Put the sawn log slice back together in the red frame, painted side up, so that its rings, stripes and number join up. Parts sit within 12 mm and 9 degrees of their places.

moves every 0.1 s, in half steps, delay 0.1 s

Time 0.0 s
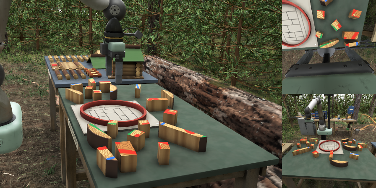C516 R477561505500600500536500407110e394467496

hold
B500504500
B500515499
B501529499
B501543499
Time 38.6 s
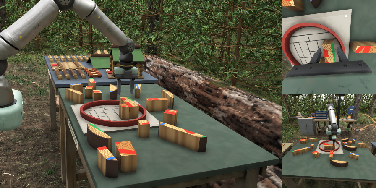C516 R485601600500600501596500529050e420494561

R545502510504554501500
R550502509506558500500
R552500508507560498500
R552500508505560498500
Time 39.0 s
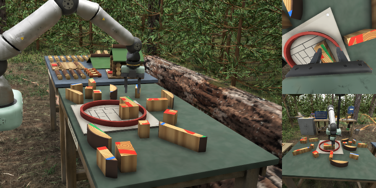C516 R496601602500600505599500488050e425500564

R552500510505560498500
R552500510508560496500
R552500510506560496500
R552500510506560496500
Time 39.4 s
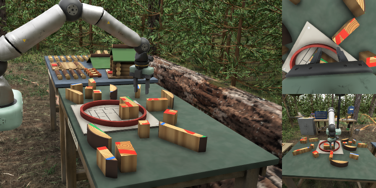C516 R507601604505600508584500445050e428506568

R552502510504560495500
R551502507504560495500
R550504509504558495500
R546508508502554494500
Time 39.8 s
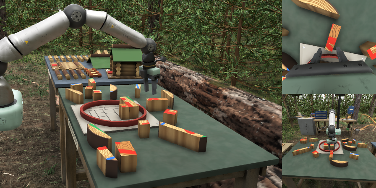C516 R518601606512599507551500414050e431515573

R533508507502542494500
R521506505501526496500
R512502502501512498500
hold
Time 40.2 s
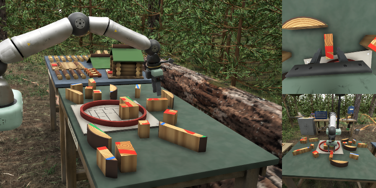C516 R525602608516599504525500403050e433521576

hold
hold
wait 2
R501500498
hold
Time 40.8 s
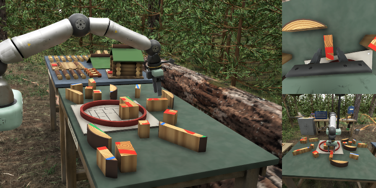C516 R525603607517599504525500403050e433521576

R501500498
hold
hold
R500514500
R502528501
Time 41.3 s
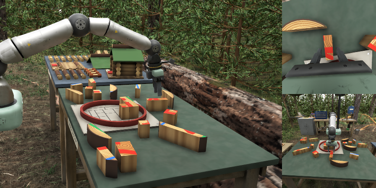C516 R525604607517599504525500403050e433521576

R501532503500502500500
R499524502
R498518499
R501510498
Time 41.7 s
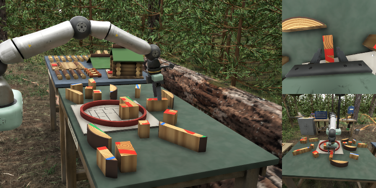C516 R525609607517599504524500403050e434524577

R500504500
hold
R500500500500500500475
hold
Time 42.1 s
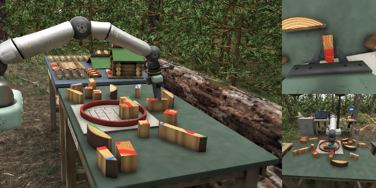C516 R525610607517599504524500403044e434524577

hold
hold
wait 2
R500476500500500500490
R496450499500504500500
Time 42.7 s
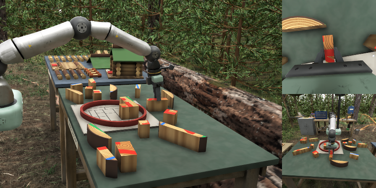C516 R525608607517599504524500403032e434523577

R477428492500518500500
R459422484500534500500
R440424477500550500500
R429438473500560500500
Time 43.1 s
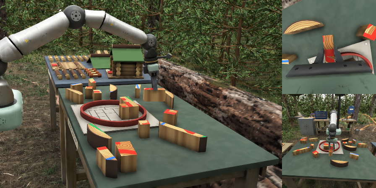C516 R517592604518598500500500400032e425508577

R425462472499564502500
R425484472499566502500
R425498472499566502500
R423500471500564500500
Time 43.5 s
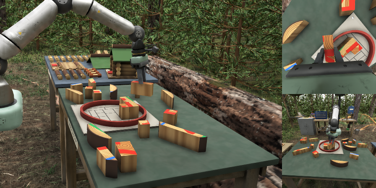C516 R501587598515599492453500412032e411495581

R426500470500564500500
R426500470499564502500e448474520
R429504473499562502500
R432510476500558500500
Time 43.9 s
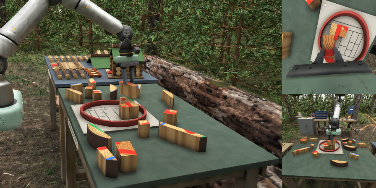C516 R485588592510599486417500444032e400489584

R450510480500544500500
R469506487497528501500
R486502493497514501500
R494502498500504500500
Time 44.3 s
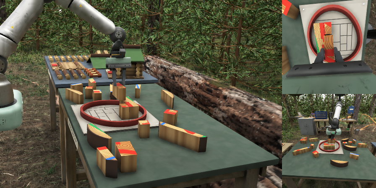C516 R477589588506598483406500465032e395487586

hold
hold
hold
hold
R500514500499500502500
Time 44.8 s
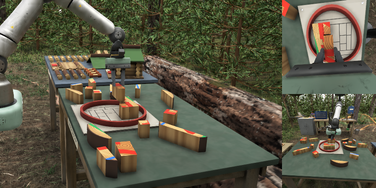C516 R477589588506598484406500465032e395487586

R500530500
R502544501
R503550499
R505548498
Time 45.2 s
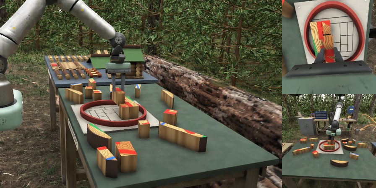C516 R477598588505598483406499465032e399490588

R505540498
R505528498
R503520499
R502510501
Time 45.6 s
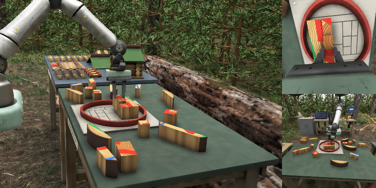C516 R478605588505598483406499465032e402494589

R500506500
hold
hold
hold
R500500500500500500510
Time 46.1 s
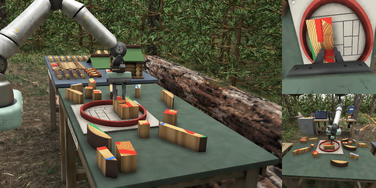C516 R478606588505598483406499465032e403494590

hold
hold
hold
R500490500
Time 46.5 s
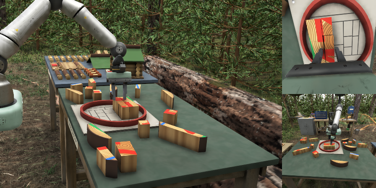C516 R478606588505598483406499465042e403494590

R500474500
R513470494500494500500
R535478485500486500500
R558490474500478500531
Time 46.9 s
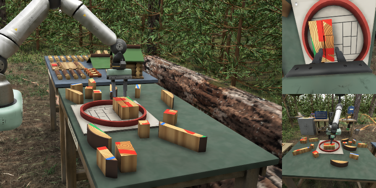C516 R480601587506598484407499462042e403493587

R576498463500468500500
R589500459500462500500
R593500458500462500500
R591500458501462498500
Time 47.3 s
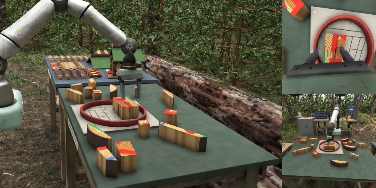C516 R497600579509598485419499441073e415499580

R591502458501462498500
R593500458501460498500
R592500460502460501500
R589504459502462501500
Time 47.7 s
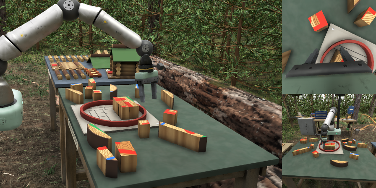C516 R518601570513598489441499420073e429508570

R586508460501464498500
R573508466501470498500
R553508476501478498500
R530506487501488498500
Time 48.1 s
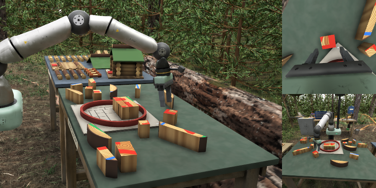C516 R535602562515599493462500407073e439521560

hold
R502500501
R500500500500500500500
hold
hold
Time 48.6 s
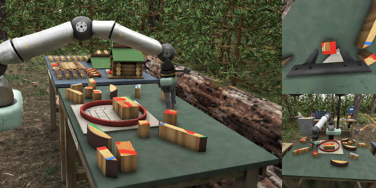C516 R537602561516599494465500406073e440523559

hold
R500520500
R501540503
R501544503
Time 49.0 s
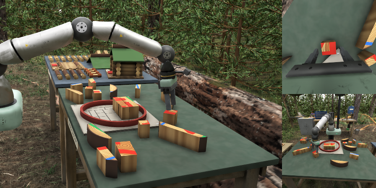C516 R537607561516599494465500406073e441525559

R502534501
R500526500
R500516500
hold
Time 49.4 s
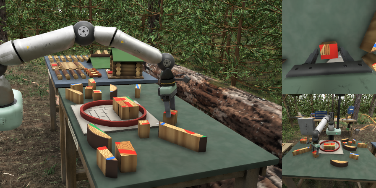C516 R537613561516599494465500406073e442528560

hold
R500500500500498500476
hold
hold
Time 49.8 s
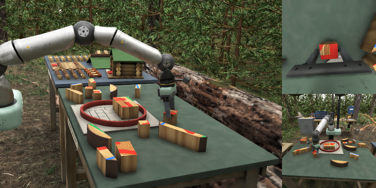C516 R537613561516599494466500406056e442527560

hold
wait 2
R500476500500500500490
R495448502
R475428510500494500500
